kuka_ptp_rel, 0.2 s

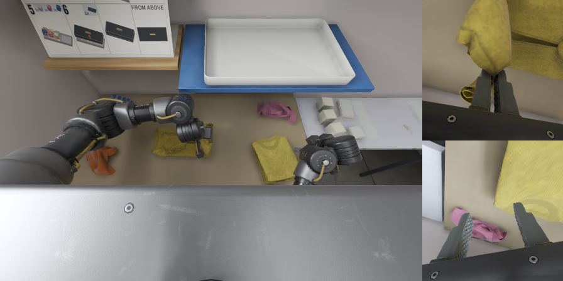R joints -1 -8 26 126 43 -99 -103, 397 -395 889, 47 1 -88, -51 82 -27, 55. L joints 55 14 -83 105 -80 -58 164, 459 35 875, 42 -16 -90, 12 99 -12, 6. Torso joints 845. Base. Head 0 64. Camera 112 0 1520, 44 0 -90, 0 -100 0

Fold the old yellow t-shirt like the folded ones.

R: PTP_REL {A1 0.01, A2 0.03, A3 0.04, A4 0.03, A5 0.01, A6 -0.07, A7 -0.01}
L: PTP_REL {A1 0.07, A2 -0.16, A3 0.03, A4 -0.01, A5 -0.30, A6 0.03, A7 0.31}
L: GRIP(7.6)
SET_base({forward 0.1, left 0.0, turn_left 0.06})
